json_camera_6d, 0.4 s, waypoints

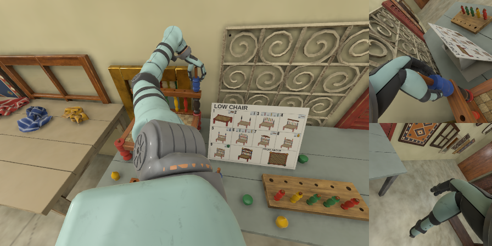R 553 347 32, 6 72 69, 99 -15 7, 81, tips 13 -10 103, 18 89 104, 3 90 105. L 58 -216 737, 4 74 68, -100 0 6, 31, tips 12 -17 105, 20 -60 105, 6 -60 106. Base. Head 81 43. Camera 710, -7 -72 -69
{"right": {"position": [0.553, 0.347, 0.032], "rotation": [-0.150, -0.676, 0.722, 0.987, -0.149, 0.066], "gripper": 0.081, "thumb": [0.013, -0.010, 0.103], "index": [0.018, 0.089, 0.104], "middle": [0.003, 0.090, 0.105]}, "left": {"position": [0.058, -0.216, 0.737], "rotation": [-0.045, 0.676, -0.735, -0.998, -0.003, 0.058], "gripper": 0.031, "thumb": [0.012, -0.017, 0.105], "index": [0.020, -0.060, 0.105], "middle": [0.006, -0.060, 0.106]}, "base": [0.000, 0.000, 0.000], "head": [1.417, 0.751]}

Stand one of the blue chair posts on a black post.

{"right": {"position": [0.553, 0.347, 0.032], "rotation": [-0.150, -0.676, 0.722, 0.987, -0.149, 0.066], "gripper": 0.081, "thumb": [0.013, -0.010, 0.103], "index": [0.018, 0.089, 0.104], "middle": [0.003, 0.090, 0.105]}, "left": {"position": [0.058, -0.208, 0.745], "rotation": [-0.044, 0.677, -0.735, -0.998, -0.002, 0.058], "gripper": 0.015, "thumb": [0.015, -0.036, 0.100], "index": [0.019, -0.052, 0.103], "middle": [0.006, -0.051, 0.103]}, "base": [0.000, 0.000, 0.000], "head": [1.416, 0.751]}
